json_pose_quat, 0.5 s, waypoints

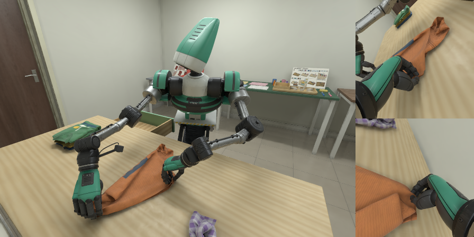R 739 -238 798, 2 2 -100, 87 49 3, 2, tips 16 42 122, 21 59 125, 4 59 125, -12 55 122, -28 57 110. L 543 -29 795, -3 -7 -100, 24 97 -8, 0, tips 16 -43 122, 21 -57 125, 4 -57 124, -13 -54 122, -28 -56 109. Base. Camera 1064 102 1286, -90 -19 -38, -21 98 -1
{"right": {"position": [0.739, -0.238, 0.798], "rotation": [0.006, 0.504, 0.864, 0.014], "gripper": 0.002, "thumb": [0.016, 0.042, 0.122], "index": [0.021, 0.059, 0.125], "middle": [0.004, 0.059, 0.125], "ring": [-0.012, 0.055, 0.122], "little": [-0.028, 0.057, 0.110]}, "left": {"position": [0.543, -0.029, 0.795], "rotation": [0.010, -0.120, -0.992, 0.038], "gripper": 0.000, "thumb": [0.016, -0.043, 0.122], "index": [0.021, -0.057, 0.125], "middle": [0.004, -0.057, 0.124], "ring": [-0.013, -0.054, 0.122], "little": [-0.028, -0.056, 0.109]}, "base": [0.000, 0.000, 0.000]}

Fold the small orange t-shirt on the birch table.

{"right": {"position": [0.734, -0.246, 0.821], "rotation": [-0.002, 0.493, 0.870, 0.007], "gripper": 0.000, "thumb": [0.017, 0.052, 0.118], "index": [0.020, 0.049, 0.122], "middle": [0.004, 0.054, 0.123], "ring": [-0.012, 0.054, 0.122], "little": [-0.028, 0.055, 0.110]}, "left": {"position": [0.532, -0.037, 0.823], "rotation": [0.007, -0.120, -0.993, 0.018], "thumb": [0.017, -0.051, 0.118], "index": [0.021, -0.049, 0.123], "middle": [0.004, -0.054, 0.123], "ring": [-0.013, -0.053, 0.122], "little": [-0.028, -0.055, 0.109]}}
